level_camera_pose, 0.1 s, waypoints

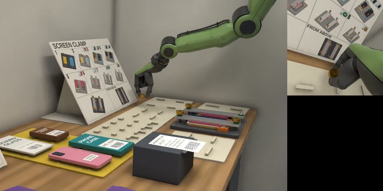R 10 286 1410, 0 100 2, -75 -2 66, 11, tips 15 29 124, 16 65 125, 6 44 64, -10 42 57. Base. Camera 345, 1 20 98, 100 -4 0
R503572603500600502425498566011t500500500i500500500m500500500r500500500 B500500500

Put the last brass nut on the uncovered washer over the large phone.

R516566598499600507419494559000t501514497i502487496
